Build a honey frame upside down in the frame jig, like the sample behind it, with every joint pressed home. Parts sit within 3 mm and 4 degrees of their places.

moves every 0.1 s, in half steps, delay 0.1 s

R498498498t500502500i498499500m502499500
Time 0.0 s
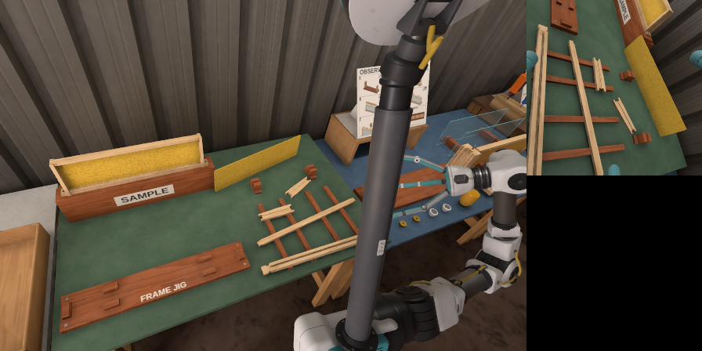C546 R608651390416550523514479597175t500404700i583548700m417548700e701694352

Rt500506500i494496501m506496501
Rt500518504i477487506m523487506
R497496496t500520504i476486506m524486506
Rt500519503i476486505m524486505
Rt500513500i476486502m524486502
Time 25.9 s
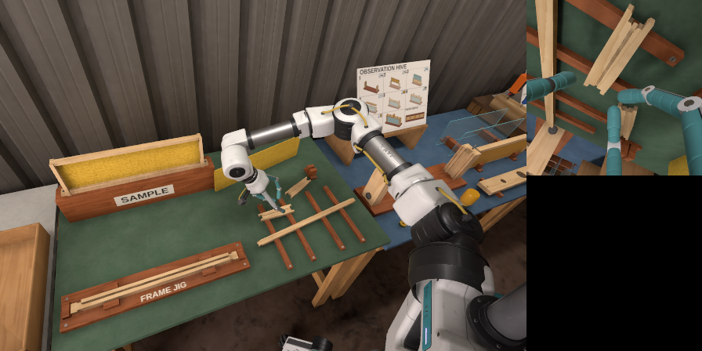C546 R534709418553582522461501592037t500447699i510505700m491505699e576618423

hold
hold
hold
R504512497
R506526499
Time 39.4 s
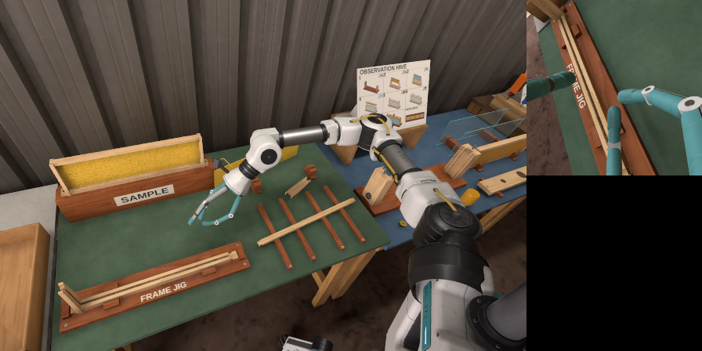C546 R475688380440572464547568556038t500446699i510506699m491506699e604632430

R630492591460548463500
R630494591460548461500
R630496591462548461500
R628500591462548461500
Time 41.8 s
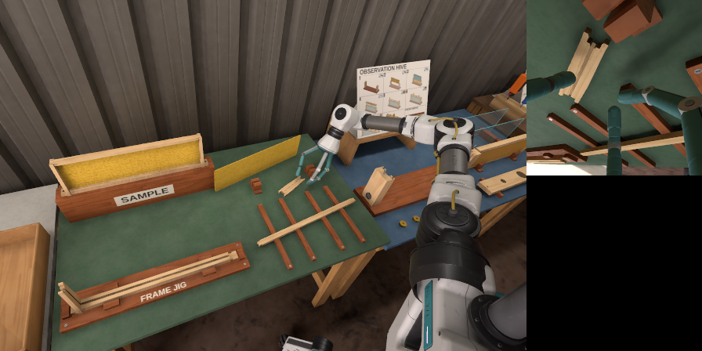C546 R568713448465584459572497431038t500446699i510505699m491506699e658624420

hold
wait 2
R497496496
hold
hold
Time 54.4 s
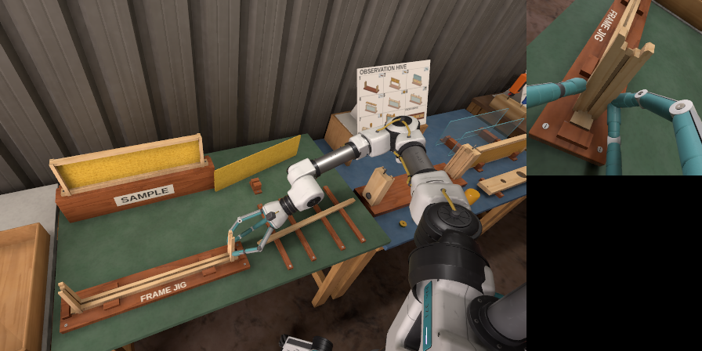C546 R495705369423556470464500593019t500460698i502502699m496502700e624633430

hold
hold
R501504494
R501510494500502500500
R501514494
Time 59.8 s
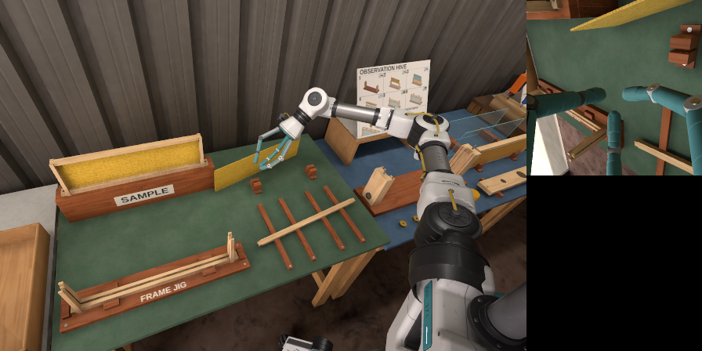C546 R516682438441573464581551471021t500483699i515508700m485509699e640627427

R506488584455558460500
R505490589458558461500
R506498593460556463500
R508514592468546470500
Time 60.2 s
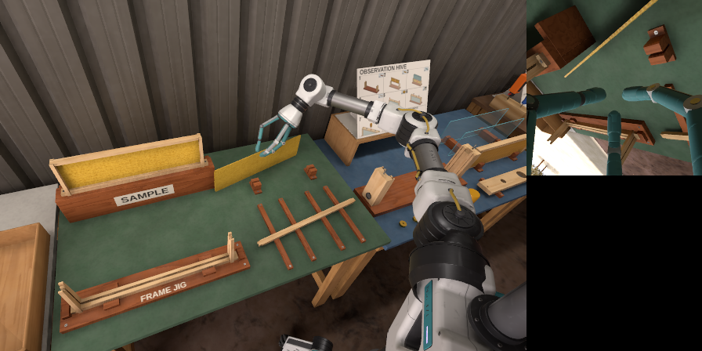C546 R517680452446576463574522436021t500483699i515508700m485509699e632627429

R506530584477534478500
R505542558487520486500
R504544530
R504532509
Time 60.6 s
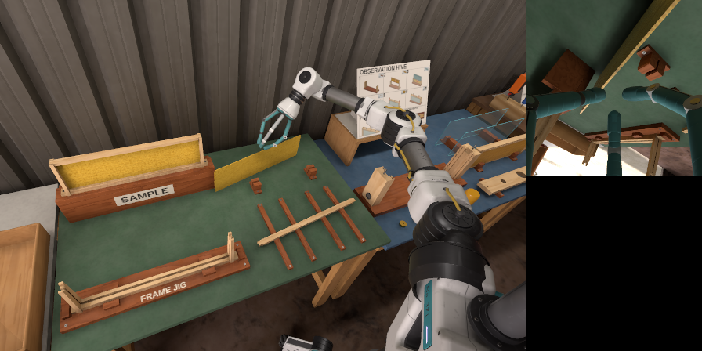C546 R518685466449577462560501420021t500483699i515508700m485509699e620628430

hold
hold
hold
hold
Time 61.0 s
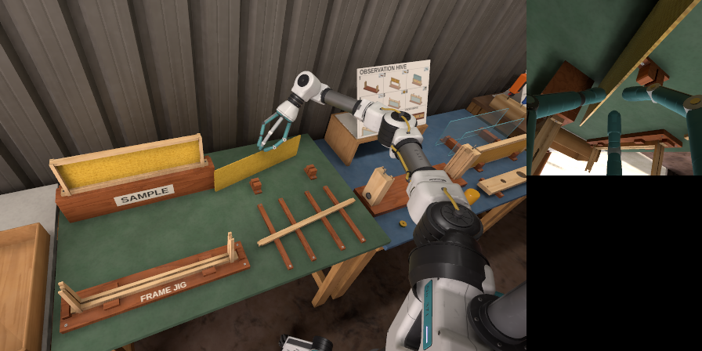C546 R518689468449578463559500419021t500483699i515508700m485509699e619629431

hold
hold
hold
R502496498
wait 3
R501508496
R501522496
R501534496
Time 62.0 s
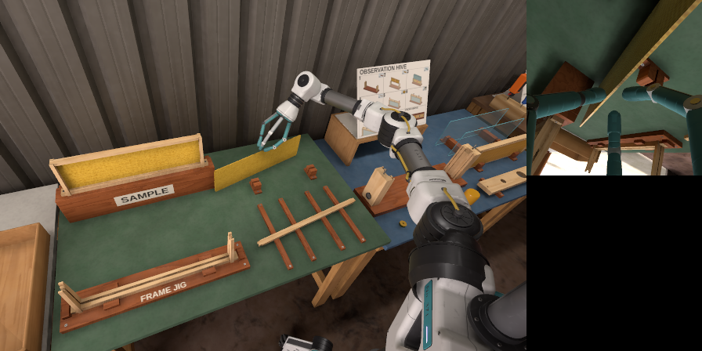C546 R518690468449578463559500419021t500483699i515508700m485509699e619630431

R502536498
R502534498
R502530498
R501520496
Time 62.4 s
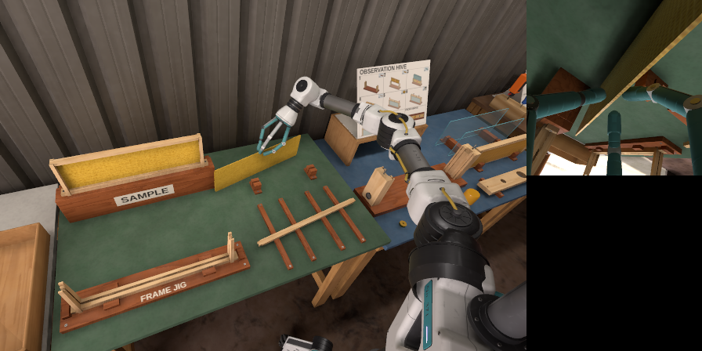C546 R518695468449578463559500419021t500483699i515508700m485509699e619631430

hold
hold
hold
hold
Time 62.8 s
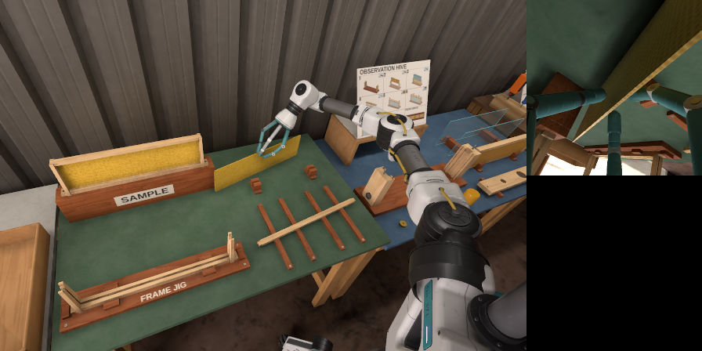C546 R518698468449578463559500419021t500483699i515508700m485509699e618632430

Rt500505500i495497500m504497500
hold
Rt500505500i495497500m504498500
Rt500505500i495497500m504498500
Rt500505500i495497500m504498500
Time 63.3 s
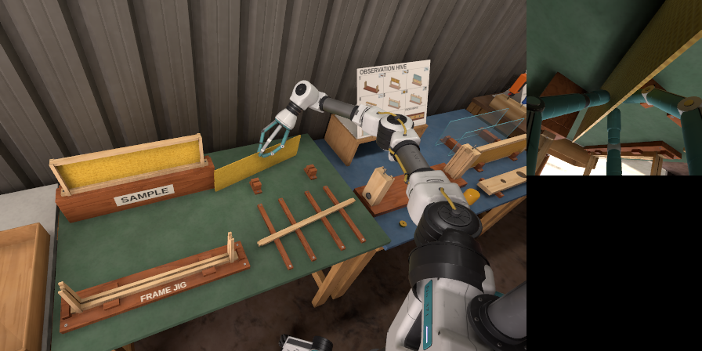C546 R518698468449578463559500419010t500489699i510505700m489506699e618632430

Rt500505500i495497500m504498500
Rt500499500i494497499m504497500
Rt500499500i498499499m505497500
Rm501499500
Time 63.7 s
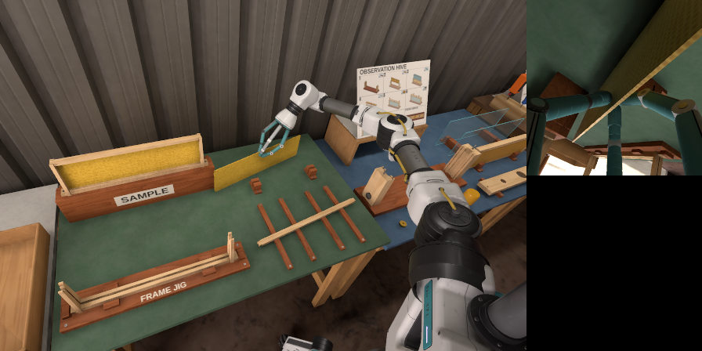C546 R518698468449578463559500419003t500490700i505504700m493504700e618632430

Rt500510496i490493495m509495495
Rt500518493i480488490m518489490
Rt500523491i473484486m525485487
Rm524486487
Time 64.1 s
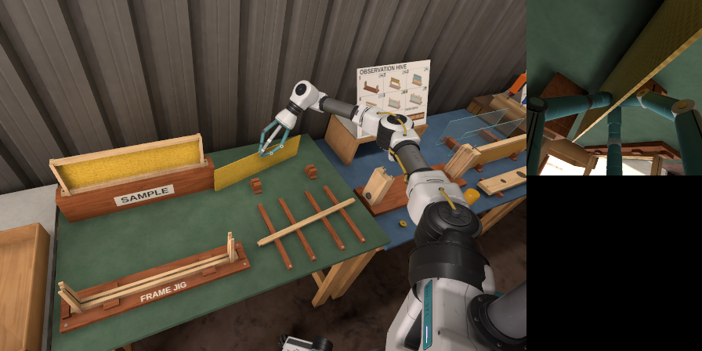C546 R518698468449578463559500419000t500492699i504503699m496503699e618632430

hold
Rt500520492
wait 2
R501478496
R500456492
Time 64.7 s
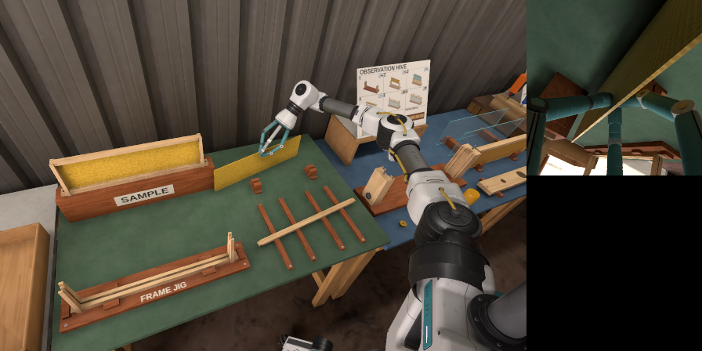C546 R518698468449578463559500419000t500493699i503503699m496503699e618632430

R494430471
R487412443500502500500
R476404407500504500500
R466404378
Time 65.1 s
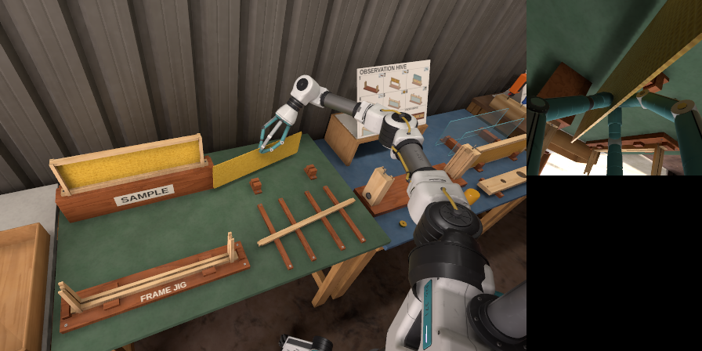C546 R517690465449578463559500419000t500493699i503503699m496503699e621630430

R458410357500506500500e542476496
R452416348500506500500e530478496
R449422343500508500500
R447428341498508500500
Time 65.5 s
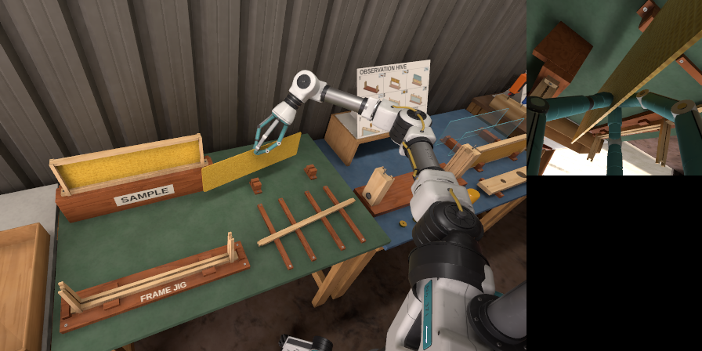C546 R511676445448578465556500417000t500493699i503503699m496503699e629625430

R444432340498508500500
R440434340498508500500
R436438341500508500500
R432440342500508500500
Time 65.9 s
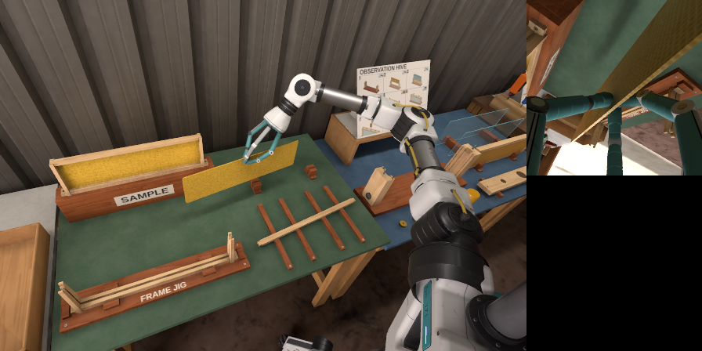C546 R502665421447578468552500415000t500493699i503503699m496503699e627623430

R429442343e423470505
R425444346498506500500e411462503
R419446347498508502500
R414448350500508502500
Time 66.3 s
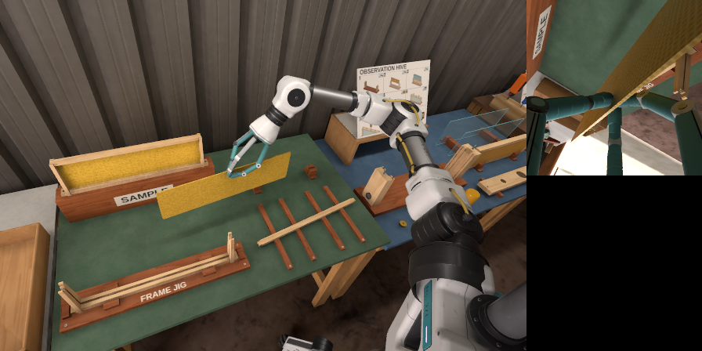C546 R490656397446578470549500413000t500493699i503503699m496503699e615619431

R406452353500508502500
R403452356500508500500
R395460359500508500500e360450460
R390464363500508502500e359446448
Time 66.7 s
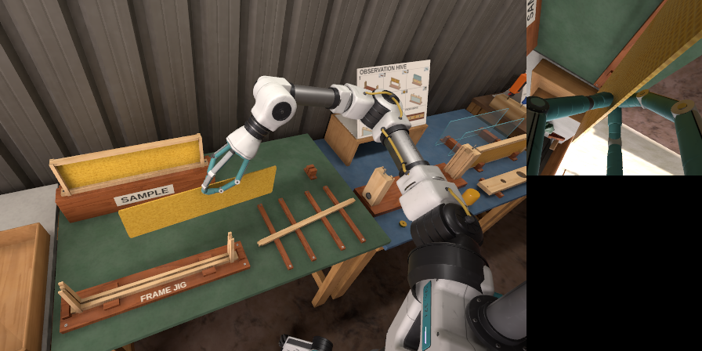C546 R475649374444578472545500410000t500493699i503503699m496503699e595611428

R385476368500508502500
R384490376
R396518396
R417542418
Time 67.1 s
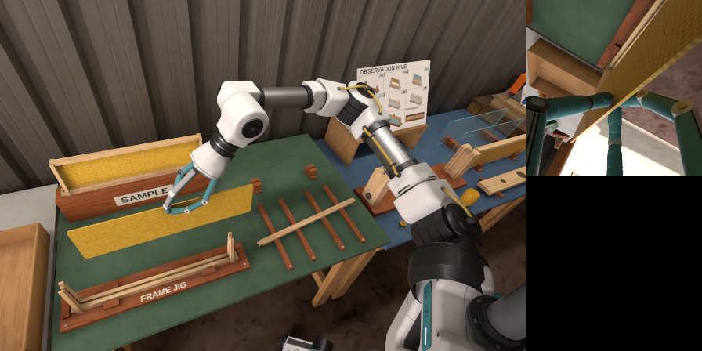C546 R457645353443578475541500409000t500493699i503503699m496503699e572603418

R447554449500502502500
R474550472
R491536487
hold
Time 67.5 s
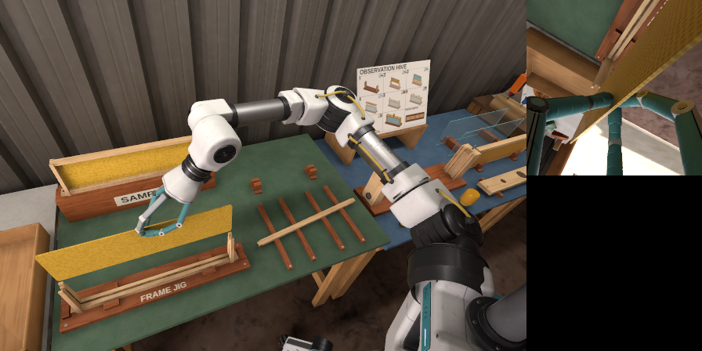C546 R446652343443578475540500408000t500493699i503503699m496503699e560604412

hold
hold
hold
hold
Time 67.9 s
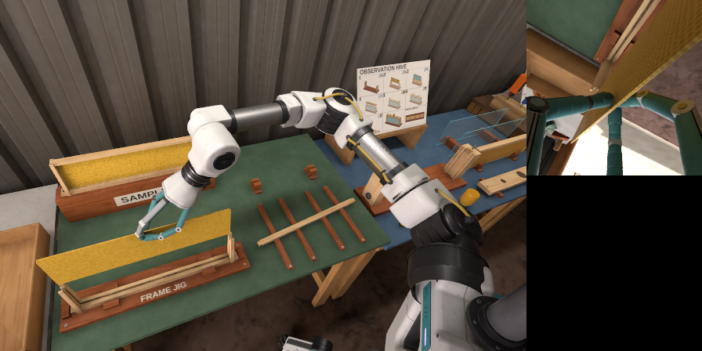C546 R445655342442578475540501408000t500493699i503503699m496503699e559605412

hold
R502508498500500498500
R500518498
R500526498
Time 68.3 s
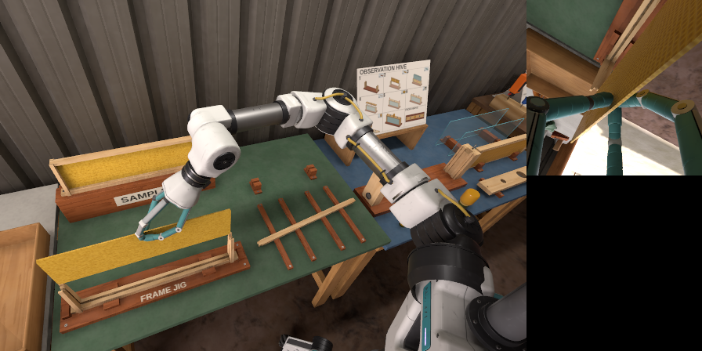C546 R445656342442578475540500408000t500493699i503503699m496503699e559606412

R500528498
hold
R502510498502500500500
hold
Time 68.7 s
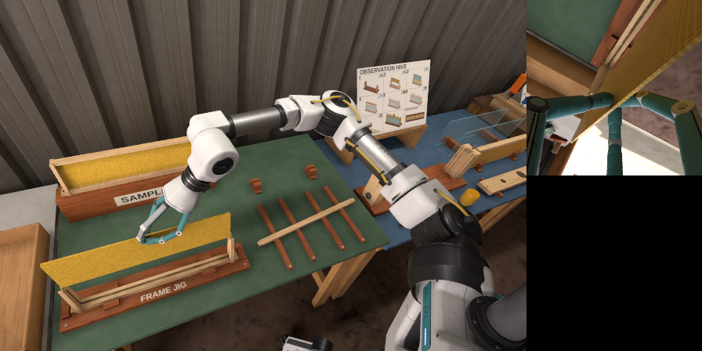C546 R445660343443578475540500408000t500493699i503503699m496503699e559607412

hold
hold
hold
R501498496
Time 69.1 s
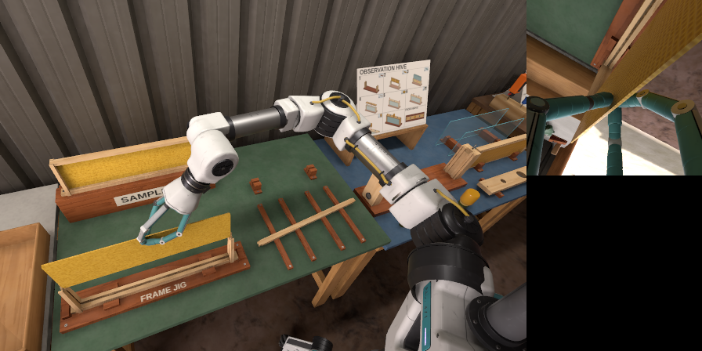C546 R445660343443579476540500408000t500493699i503503699m496503699e559607412

R501500496500502500500
R501504496
R501508496
R501510496
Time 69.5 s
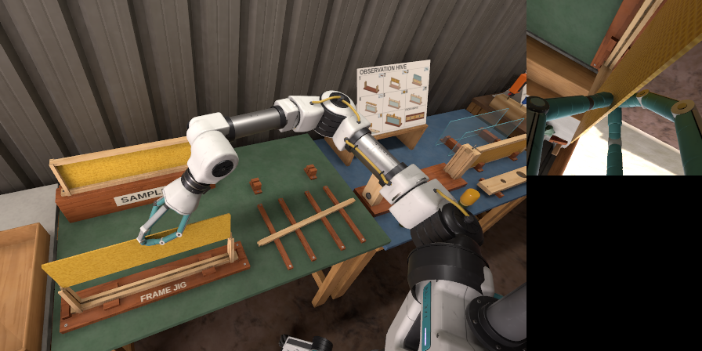C546 R445661343443579476539500408000t500493699i503503699m496503699e558607412

R502512498
R502514498
R502514498e503508504
R502516498e503508504
